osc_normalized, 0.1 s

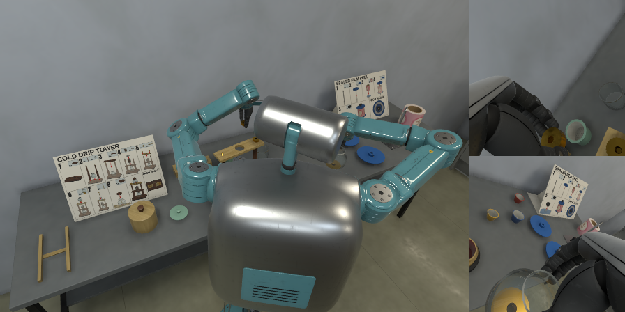R 482 -238 322, 0 0 -100, 92 -38 0, 51, tips 16 12 124, 21 77 126, 5 78 125. L 517 154 396, 0 0 -100, -96 -27 0, 22, tips 15 -25 124, 21 -62 126, 4 -63 125. Base. Camera -522 72 1104, 75 9 -65, 13 -99 2

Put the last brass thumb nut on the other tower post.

[0.000, 0.000, 0.000, 0.000, 0.000, 0.000, 0.24, 0.000, 0.000, 0.000, 0.000, 0.000, 0.000, 0.000, 0.000, 0.000, 0.000, 0.000, 0.000, 0.000, 0.000, 0.000, 0.84, 0.000, 0.000, 0.000, 0.000, 0.000, 0.000, 0.000, 0.000, 0.000, -0.075, 0.116, 0.017]
